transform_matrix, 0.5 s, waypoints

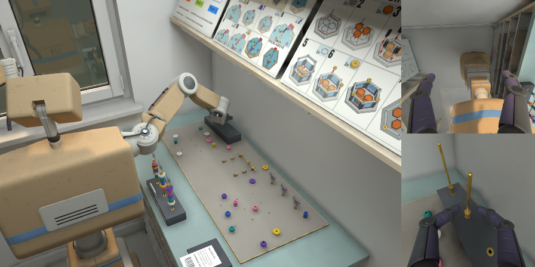R 370 -769 96, 71 -43 -56, -51 -86 1, 30, tips 0 -24 146, 0 23 146. L 398 98 320, 0 0 -100, 0 -100 0, 126, tips 0 75 146, 0 -74 147. Base. Camera -953 -87 1001, 77 -32 -56, -42 -91 -5
right matrix: 0.485 -0.507 0.712 0.370 -0.273 -0.862 -0.427 -0.769 0.831 0.013 -0.557 0.096; gripper: 0.030; thumb: 0.000 -0.024 0.146; index: 0.000 0.023 0.146
left matrix: 1.000 -0.001 -0.002 0.398 -0.001 -1.000 0.003 0.098 -0.002 -0.003 -1.000 0.320; gripper: 0.126; thumb: 0.000 0.075 0.146; index: 0.000 -0.074 0.147
base: 0.000 0.000 0.000

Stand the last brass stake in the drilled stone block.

right matrix: 0.651 -0.445 0.614 0.296 -0.289 -0.894 -0.342 -0.748 0.702 0.045 -0.711 0.115; gripper: 0.031; index: 0.000 0.024 0.147
left matrix: 1.000 -0.001 -0.003 0.397 -0.001 -1.000 0.003 0.098 -0.003 -0.003 -1.000 0.320
